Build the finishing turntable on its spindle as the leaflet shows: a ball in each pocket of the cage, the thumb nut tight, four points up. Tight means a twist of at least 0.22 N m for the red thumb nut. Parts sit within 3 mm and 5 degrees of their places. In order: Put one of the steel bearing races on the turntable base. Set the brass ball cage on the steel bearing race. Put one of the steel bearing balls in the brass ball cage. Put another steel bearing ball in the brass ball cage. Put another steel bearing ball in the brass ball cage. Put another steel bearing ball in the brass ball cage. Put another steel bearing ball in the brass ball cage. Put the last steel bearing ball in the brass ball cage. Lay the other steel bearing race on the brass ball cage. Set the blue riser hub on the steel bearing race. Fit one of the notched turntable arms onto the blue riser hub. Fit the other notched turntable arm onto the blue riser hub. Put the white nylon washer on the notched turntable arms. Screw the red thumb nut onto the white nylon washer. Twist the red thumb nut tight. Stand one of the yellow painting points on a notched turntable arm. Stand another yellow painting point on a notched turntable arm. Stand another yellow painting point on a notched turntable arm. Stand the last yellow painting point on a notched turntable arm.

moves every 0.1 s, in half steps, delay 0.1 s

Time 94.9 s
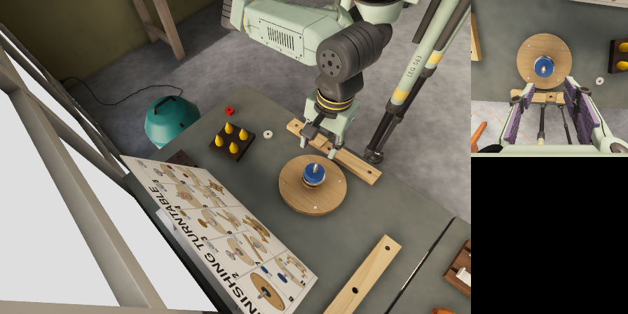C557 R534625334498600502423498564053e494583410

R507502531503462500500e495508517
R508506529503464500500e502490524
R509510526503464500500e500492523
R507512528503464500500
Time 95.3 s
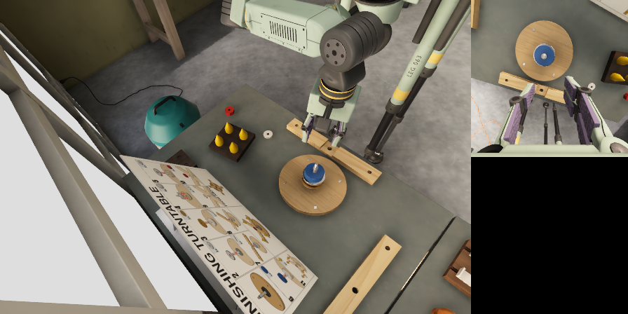C557 R536626340497600503408496540053e493584414

R507514525503464497500
R507516525503462497500e497508518
R506516523503464500500e503490523
R507516525503464500500e499502518
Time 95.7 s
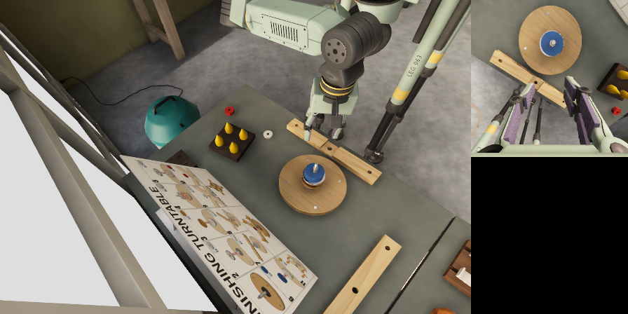C557 R538630347497600504400496509053e493585419

R506520523503462500500e493520513
R505522522504462499500e497508515
R506522523503464497500e503494523
R506522523502464499500e501504520
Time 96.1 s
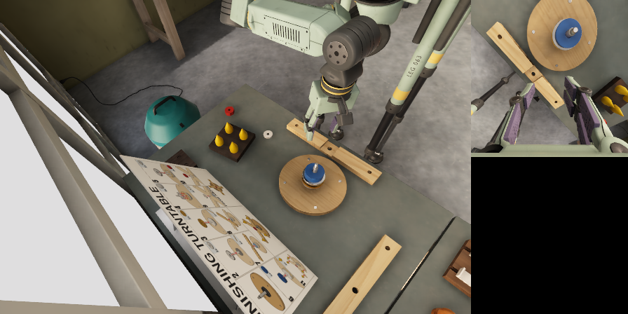C557 R539634351496600505401497484053e492587422

R506524523503464500500
R506526521504464499500e497510513
R506528523503464497500e503496523
R506528523502464499500e501506520
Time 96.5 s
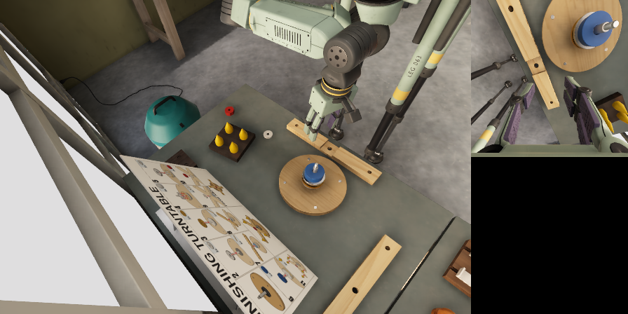C557 R541639356495600505410498457053e492589426

R506532523503464500500
R506534523504466499500
R505526519503476497500
R504518512502484499500
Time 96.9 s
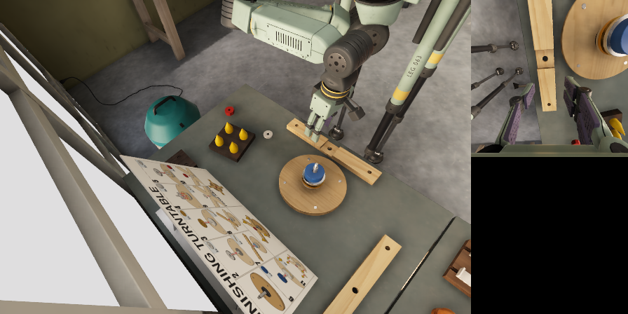C557 R542646362495600506424500435053e491593429

R501510504
R501504502
hold
hold
R500518500
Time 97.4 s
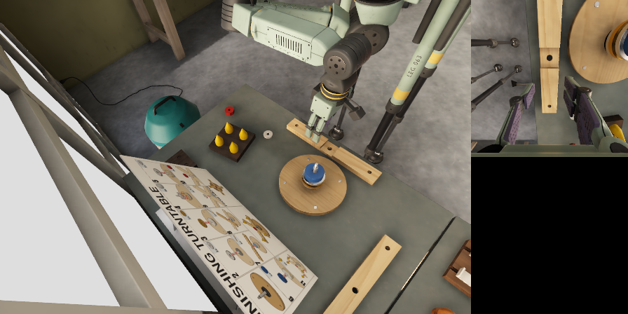C557 R542648363494600506427500431053e491595430

R498536501
R498546501
R500544500
R500536500
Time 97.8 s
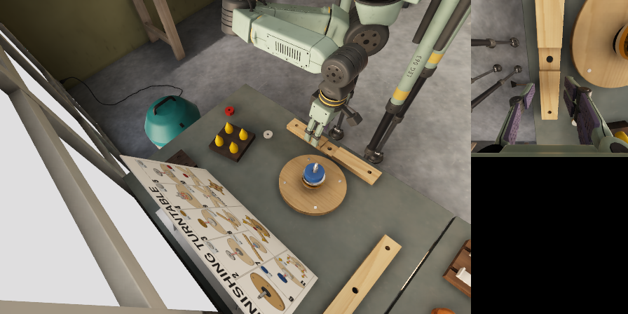C557 R542656363495600506427500431053e490599430

R500524500
R500510500
R500502500
hold
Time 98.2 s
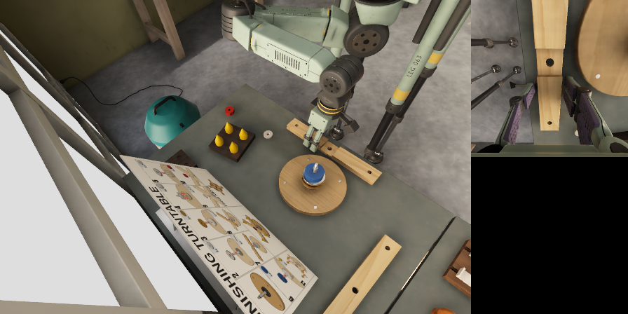C557 R542661363495600506427500431053e489600429

R500500500500500500479
hold
hold
hold
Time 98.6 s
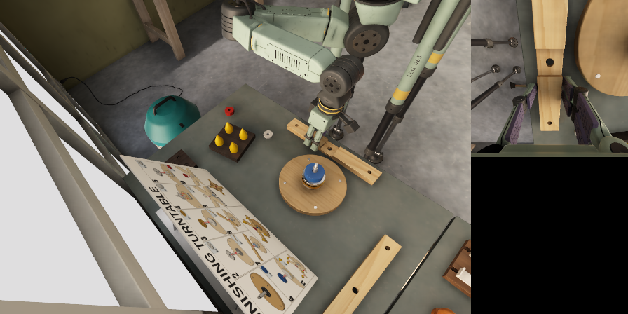C557 R542661363494600506427500431040e489600430

hold
hold
R499486498
R497462497500500500490
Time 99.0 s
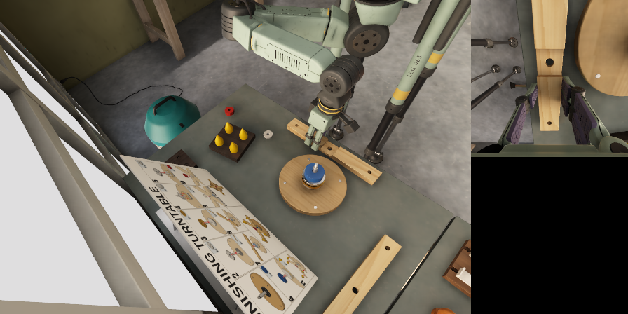C557 R542660363495600506427500431039e489600430

R494438489
R487418477
R475410463e513442487
R471414454e519430485
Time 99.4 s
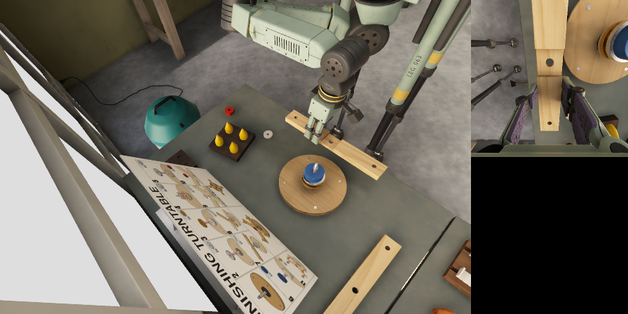C557 R540645359495600506427500431039e491594429

R465420444e517442473
R460430435e510464458
R455450428
R451476424498502501500
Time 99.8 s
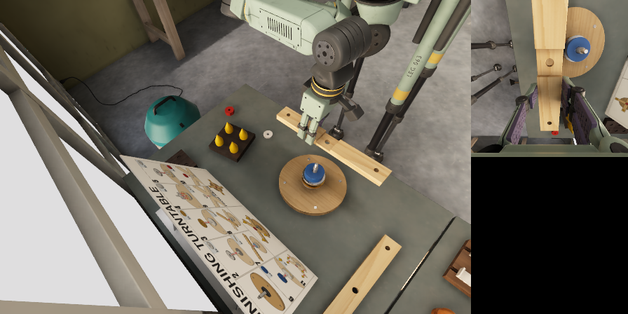C557 R532629346495600506427501431039e494583423

R461502439
R477520465
R493524488
R499514498
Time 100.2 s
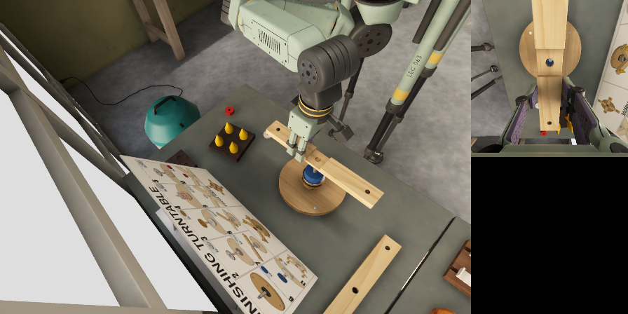C557 R525630335495600506427501432039e494582414

hold
hold
hold
R500514500
R500528500
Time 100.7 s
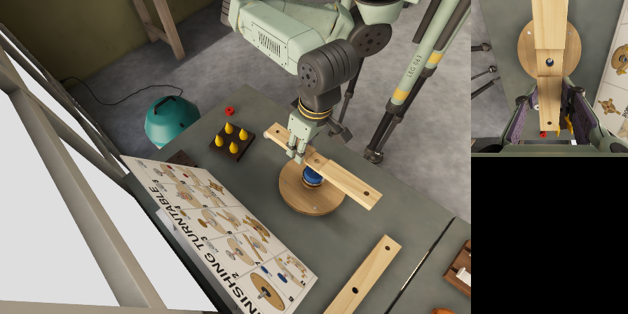C557 R525631335495600506427500432039e494583414

R500528500
R500520500499498498500
hold
R500502500
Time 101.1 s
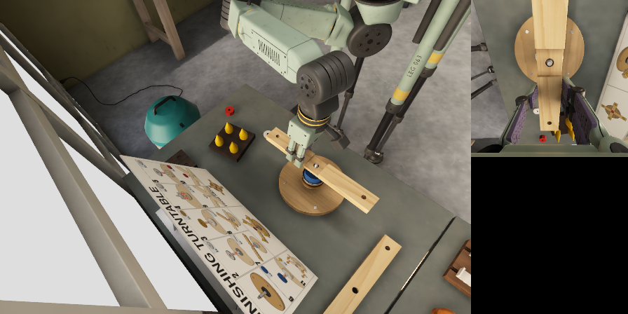C557 R525636335495600506427500432039e493586414

hold
hold
R500508500
R501518502
R501518502
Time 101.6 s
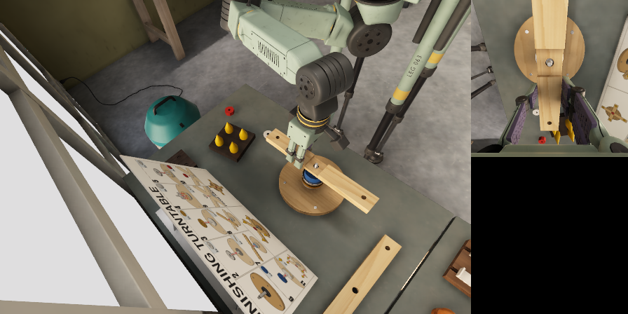C557 R525637335495600505427500431039e492586414

R500514500
hold
R500504500500500500510
hold
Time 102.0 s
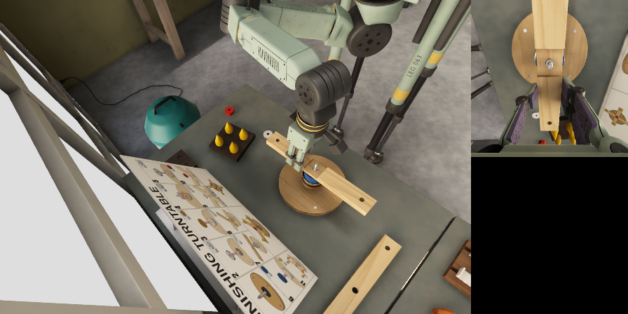C557 R525640335495600505427500431039e492588414

hold
hold
R500496500
R500476500
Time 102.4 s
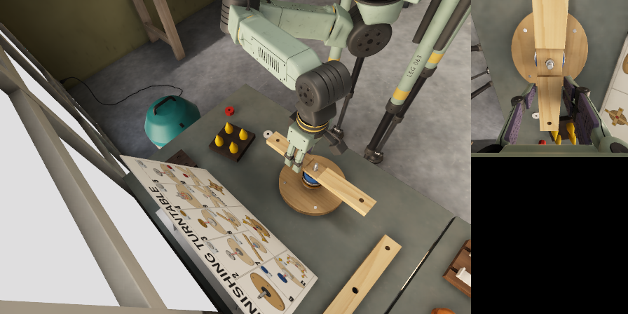C557 R525641335495600505427500431049e492588414

R500456497500496500504
R503440482502484499500
R505434462500474497500
R509450441502468496500
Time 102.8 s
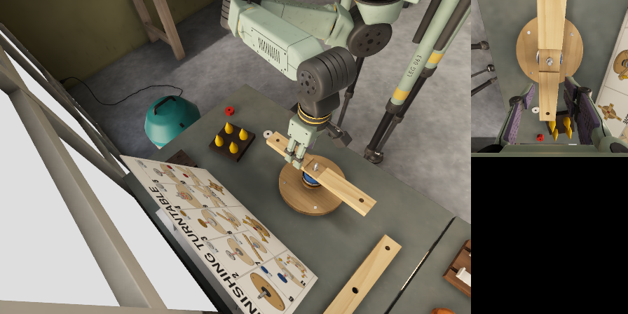C557 R525630332495600505433501426053e494583410

R510474427502464499500
R512494423502462499500
R511504424500462497500
R510510430499464498500
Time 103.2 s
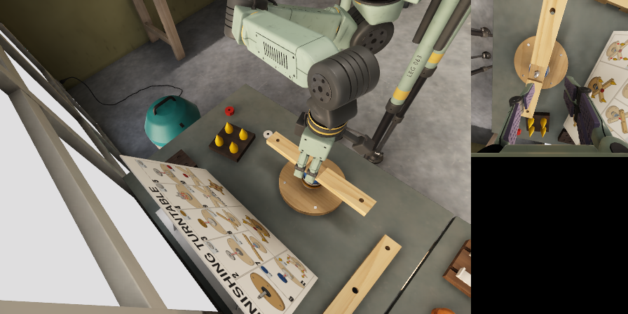C557 R527625319496600505453503412053e497583397

R510514430499464498500
R511516434499464498500
R510516436497462497500
R508516437497462497500
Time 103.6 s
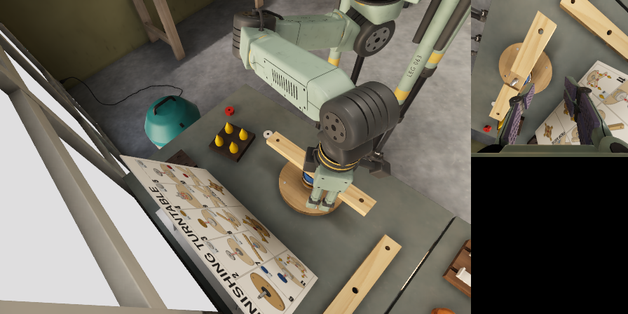C557 R529627304497600504479504402053e501587383

R508520437499462498500
R509522438499464498500e529498453
R511520437499464498500e533492455
R509518438497464500500
